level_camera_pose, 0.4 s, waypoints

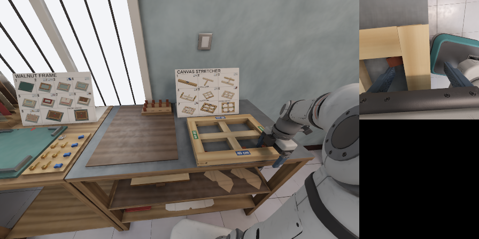R 390 445 336, 0 100 0, 10 0 -99, 98. Base. Camera 461, 0 60 80, 100 0 0
R598611334500600500510500401098 B500500500

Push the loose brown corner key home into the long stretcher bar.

R600611335
